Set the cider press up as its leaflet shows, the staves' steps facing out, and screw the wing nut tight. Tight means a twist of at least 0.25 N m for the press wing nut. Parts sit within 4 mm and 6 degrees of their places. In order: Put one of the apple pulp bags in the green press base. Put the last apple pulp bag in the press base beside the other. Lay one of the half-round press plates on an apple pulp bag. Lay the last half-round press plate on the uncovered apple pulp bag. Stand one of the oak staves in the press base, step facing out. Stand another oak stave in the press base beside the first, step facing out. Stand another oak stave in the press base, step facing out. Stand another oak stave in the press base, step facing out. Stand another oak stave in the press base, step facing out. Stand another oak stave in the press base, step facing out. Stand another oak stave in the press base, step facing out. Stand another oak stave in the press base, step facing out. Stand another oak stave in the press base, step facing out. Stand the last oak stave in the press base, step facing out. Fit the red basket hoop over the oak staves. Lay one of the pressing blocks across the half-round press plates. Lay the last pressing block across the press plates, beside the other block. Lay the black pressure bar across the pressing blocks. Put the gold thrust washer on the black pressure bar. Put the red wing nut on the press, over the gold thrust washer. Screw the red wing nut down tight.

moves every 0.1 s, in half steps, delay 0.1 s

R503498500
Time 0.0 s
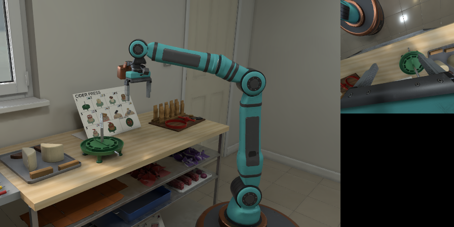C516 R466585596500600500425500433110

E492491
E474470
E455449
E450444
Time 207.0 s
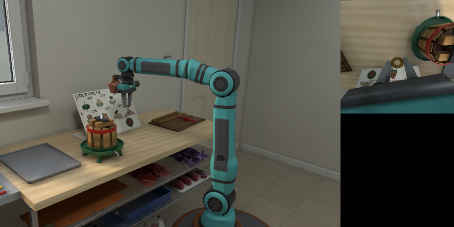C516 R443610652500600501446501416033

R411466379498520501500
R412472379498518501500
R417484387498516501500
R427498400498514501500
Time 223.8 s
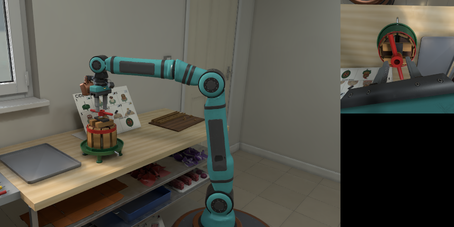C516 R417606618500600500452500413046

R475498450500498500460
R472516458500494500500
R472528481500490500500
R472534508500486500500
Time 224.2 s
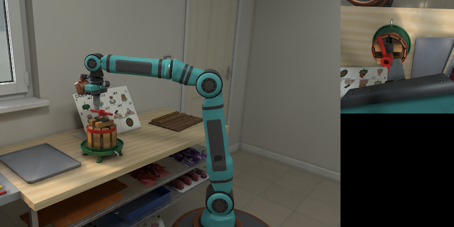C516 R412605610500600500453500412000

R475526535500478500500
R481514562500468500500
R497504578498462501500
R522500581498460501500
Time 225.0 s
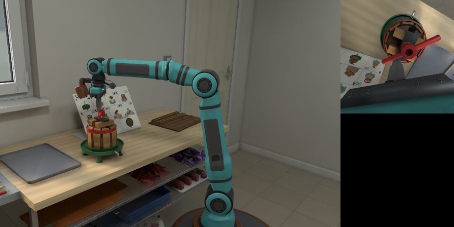C516 R414611628500600500491500400000

R573498458500458500500
R555498434500458500500
R527498420500458500500
R499498416500460498500
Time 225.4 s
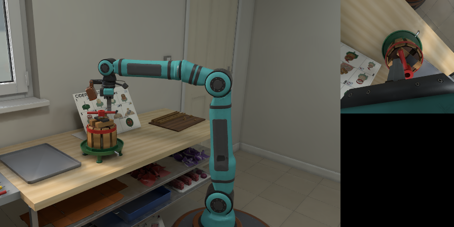C516 R427611623499600500518500402000

R467500426500460498500
R441500441498458499500
R426500469498458499500
R419498499497458501500
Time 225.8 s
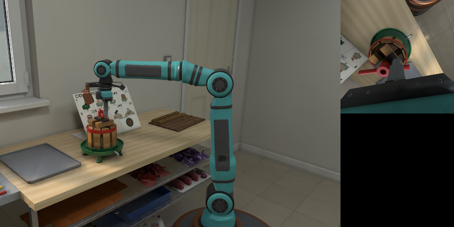C516 R422611609500600501543500410000

R426498530499458502500
R441498557499458502500
R466498575500458500500
R496498584500460500500
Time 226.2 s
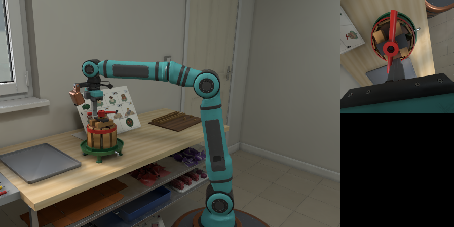C516 R409611612500600500565500424000

R529498579501460501500
R558498566501458501500
R576498542501458502500
R585498512500458500500
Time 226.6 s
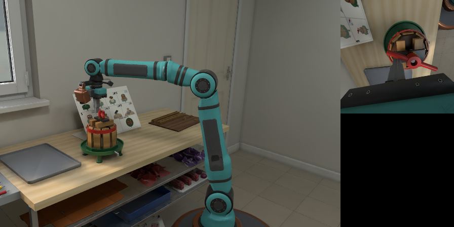C516 R411612626500600500583500444000

R581498481500460500500
R572498451502458499500
R549498430502458499500
R521498419499458498500
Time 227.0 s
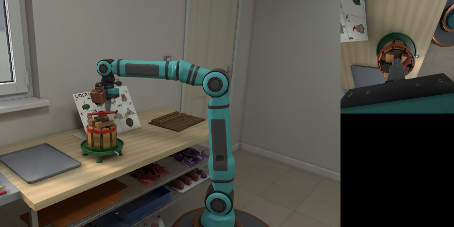C516 R425612625499600500595500468000

R489498418499458498500
R462500428498458498500
R437500449498458500500
R423500476498460500500
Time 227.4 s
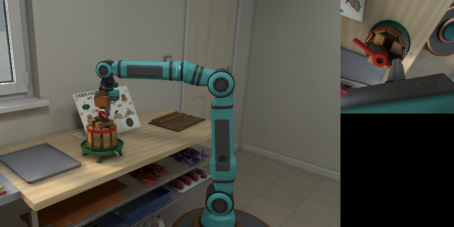C516 R425612611500600500600500495000

R420498507500460500500
R427498534500458500500
R447498561500458502500
R473498578500458502500
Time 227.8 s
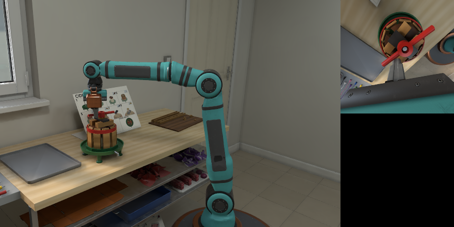C516 R410612610501600500598499521000

R505498583499458502500
R535498579500458500500
R561498560500460500500
R578498537502460501500
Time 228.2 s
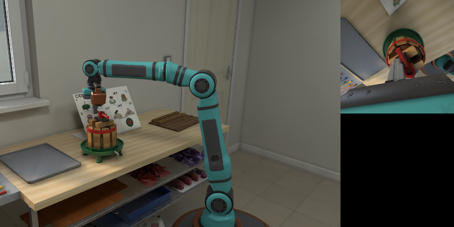C516 R409613624500600499588500547000

R587498504502458501500
R583498475502458501500
R567498446501458498500
R543498428501460499500
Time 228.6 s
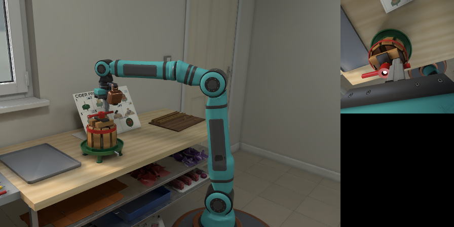C516 R423613627500600500573501568000

R521498426501464499500
R504498439499472498500
R497490462499482498500
R497478485
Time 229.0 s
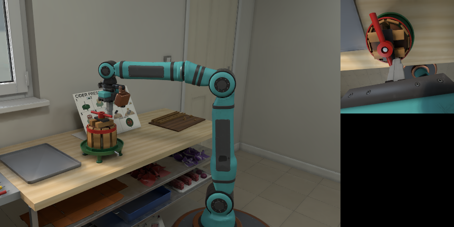C516 R428613615500600501555499583000

R500468500498500501500
R496464509
R482472516500502500540
R460482523500500500540
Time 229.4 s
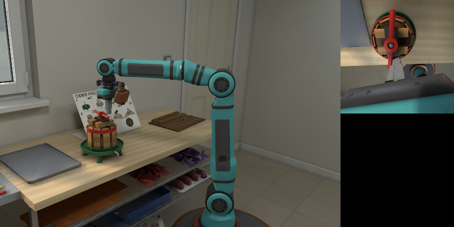C516 R427609614500600500553500585000

R451494524500498500540
R456498520500498500524
R472498512
hold
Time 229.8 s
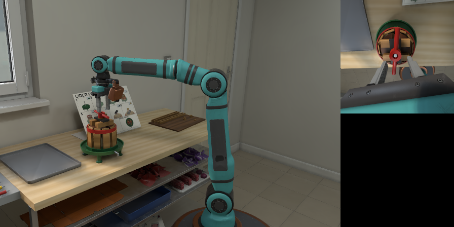C516 R419607617501600500552500585054

hold
hold
hold
hold
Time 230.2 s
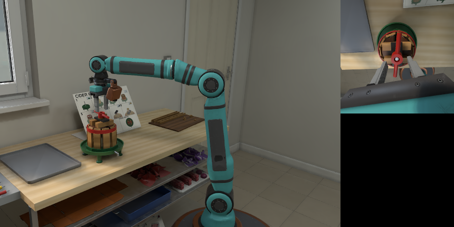C516 R417607618501600500552500585054

R503510501500498500500
R503522501
R503530501
R502530499
R504520500
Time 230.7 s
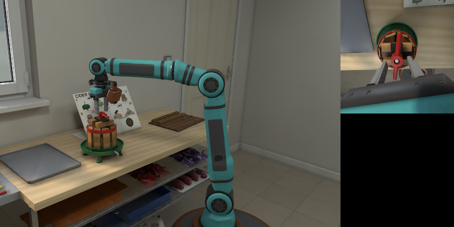C516 R417611618501600500552500586054

R503508501501500502460
R504498500501500502460
R503496498500500500460
R504496500500500500468
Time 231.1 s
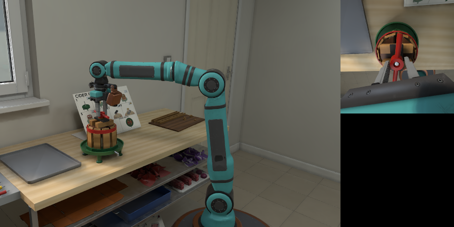C516 R417614618500600500552500586032

R503496501500502500500
R503496501500512500500
R503496501500528500500
R503498501500554500500
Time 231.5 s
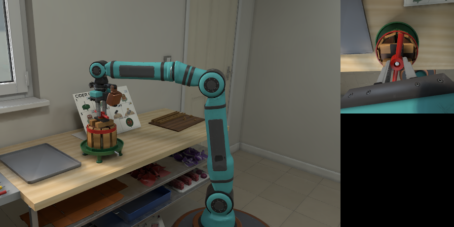C516 R417614618500600500553500585032

R503498500500576500500
R503498500500596500500
R504498501500608500500
R504498500500614500500
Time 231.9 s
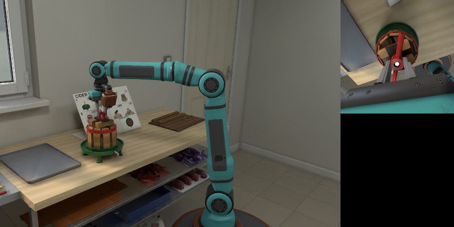C516 R417614618500600500588500547031

R504498500500612500500
R504498501500604500500
R506498500500594500500
R506498501500572500500
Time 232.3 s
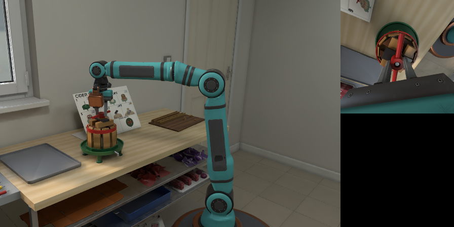C516 R417614618500600500599500487031

R506498500500550500500
R506496500500528500500
hold
R504496500500506500500
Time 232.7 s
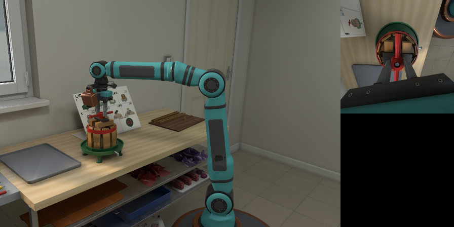C516 R417614618500600500589500454033

hold
hold
R504496500500504500517
hold
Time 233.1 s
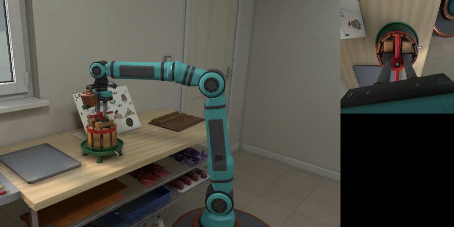C516 R417614618500600499588500453033

R504498500
hold
R502490499
R504472498
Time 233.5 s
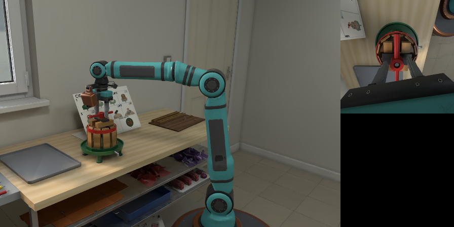C516 R417614618500600499588500452050

R504450500
R504430500
R503414501500500500530
R502406499
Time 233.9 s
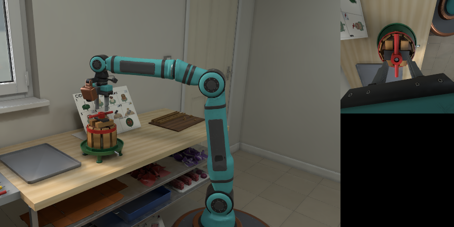C516 R417605618500600499588500452050

R502412499
R503430501
R503456501
R503478501
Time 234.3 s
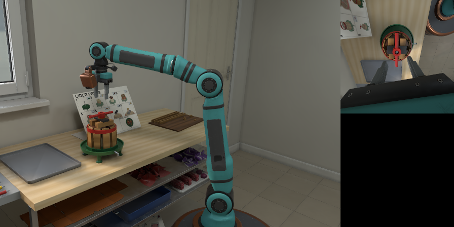C516 R417590618500600499588500452064

hold
hold
hold
hold
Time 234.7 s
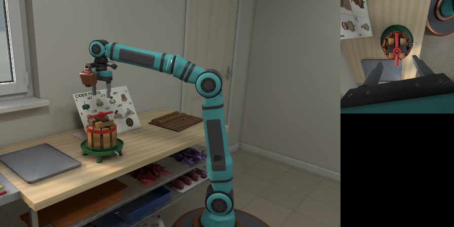C516 R417589618500600499588500452080

hold
hold
hold
hold
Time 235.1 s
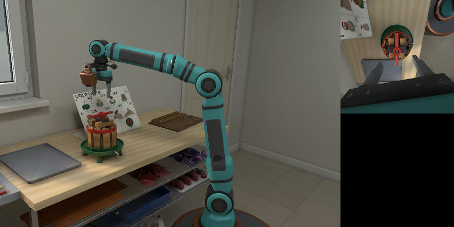C516 R417589618500600499588500452080

hold
hold
hold
hold
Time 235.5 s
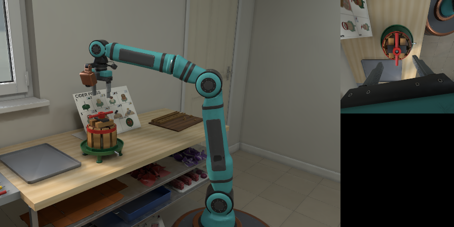C516 R417589618500600499588500452080

done
